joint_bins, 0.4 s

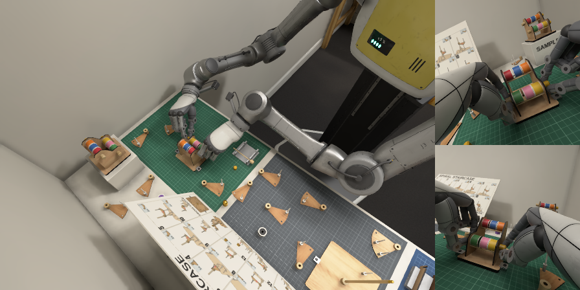R joints 8 27 0 102 78 -44 -21, 646 -253 41, 33 65 -69, 79 21 58, 0, tips 16 38 134, 17 61 136, 7 48 71, -11 46 63. L joints 43 -1 -70 80 -20 -85 101, 625 -164 32, 39 -14 -91, -90 -27 -35, 0, tips 18 -39 122, 19 -62 123, 7 -49 68, -11 -46 61. Torso joints 748. Base. Camera 773 181 737, -24 -43 -87, -84 55 -4

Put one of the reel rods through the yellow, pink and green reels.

128 127 127 129 126 128 129 0 128 131 127 128 126 127 128 128 128 128 128 127 128 128 128 128 128 128 128 0 128 128 128 128 128 128 128 128 128 128 128 128 128 128 128 128
